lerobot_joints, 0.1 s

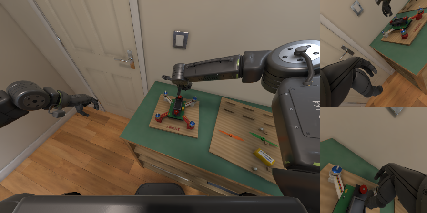R joints 107 23 -121 92 67 -73 108, 598 -120 138, 0 0 -100, 85 -53 0, 19, tips 14 18 91, 14 61 92, 5 37 62, -8 34 55, -18 33 49. L joints 121 92 -122 126 85 -53 7, 429 317 172, 0 0 -100, -87 50 0, 32, tips 13 -17 104, 20 -62 105, 5 -62 105, -8 -34 55, -18 -32 50. Torso joints 757. Base. Head 0 50. Camera 131 1 563, 64 0 -77, 0 -100 0
{"right_j1.pos": 107.2, "right_j2.pos": 22.6, "right_j3.pos": -121.4, "right_j4.pos": 92.4, "right_j5.pos": 67.0, "right_j6.pos": -72.7, "right_j7.pos": 108.2, "right_grip.pos": 24, "right_thumb_x.pos": 13.7, "right_thumb_y.pos": 17.5, "right_thumb_z.pos": 90.6, "right_index_x.pos": 13.7, "right_index_y.pos": 61.4, "right_index_z.pos": 91.9, "right_middle_x.pos": 5.4, "right_middle_y.pos": 36.9, "right_middle_z.pos": 62.1, "right_ring_x.pos": -8.5, "right_ring_y.pos": 33.8, "right_ring_z.pos": 55.1, "right_little_x.pos": -18.2, "right_little_y.pos": 33.2, "right_little_z.pos": 49.2, "left_j1.pos": 120.7, "left_j2.pos": 91.5, "left_j3.pos": -121.7, "left_j4.pos": 126.3, "left_j5.pos": 84.6, "left_j6.pos": -52.7, "left_j7.pos": 6.5, "left_grip.pos": 40, "left_thumb_x.pos": 12.8, "left_thumb_y.pos": -16.7, "left_thumb_z.pos": 104.1, "left_index_x.pos": 20.3, "left_index_y.pos": -61.5, "left_index_z.pos": 105.2, "left_middle_x.pos": 4.9, "left_middle_y.pos": -61.8, "left_middle_z.pos": 104.9, "left_ring_x.pos": -8.5, "left_ring_y.pos": -33.7, "left_ring_z.pos": 55.5, "left_little_x.pos": -18.1, "left_little_y.pos": -32.5, "left_little_z.pos": 50.0, "t1.pos": 756.8, "forward.pos": 0.0, "left.pos": 0.0, "turn_left.pos": 0.0, "pan.pos": 0.1, "tilt.pos": 49.9}

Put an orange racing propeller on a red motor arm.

{"right_j1.pos": 110.4, "right_j2.pos": 22.2, "right_j3.pos": -122.7, "right_j4.pos": 92.7, "right_j5.pos": 70.2, "right_j6.pos": -72.2, "right_j7.pos": 107.2, "right_grip.pos": 24, "right_thumb_x.pos": 13.7, "right_thumb_y.pos": 17.4, "right_thumb_z.pos": 90.6, "right_index_x.pos": 13.6, "right_index_y.pos": 61.5, "right_index_z.pos": 91.9, "right_middle_x.pos": 5.4, "right_middle_y.pos": 36.9, "right_middle_z.pos": 61.3, "right_ring_x.pos": -8.5, "right_ring_y.pos": 33.8, "right_ring_z.pos": 55.3, "right_little_x.pos": -18.0, "right_little_y.pos": 33.2, "right_little_z.pos": 49.3, "left_j1.pos": 120.6, "left_j2.pos": 91.5, "left_j3.pos": -121.8, "left_j4.pos": 126.3, "left_j5.pos": 84.5, "left_j6.pos": -52.5, "left_j7.pos": 6.6, "left_grip.pos": 40, "left_thumb_x.pos": 12.9, "left_thumb_y.pos": -16.5, "left_thumb_z.pos": 104.2, "left_index_x.pos": 20.3, "left_index_y.pos": -61.1, "left_index_z.pos": 105.1, "left_middle_x.pos": 4.8, "left_middle_y.pos": -61.9, "left_middle_z.pos": 104.9, "left_ring_x.pos": -8.5, "left_ring_y.pos": -33.8, "left_ring_z.pos": 55.6, "left_little_x.pos": -18.0, "left_little_y.pos": -32.3, "left_little_z.pos": 49.4, "t1.pos": 757.6, "forward.pos": 0.0, "left.pos": -0.1, "turn_left.pos": 0.0, "pan.pos": 0.1, "tilt.pos": 49.9}
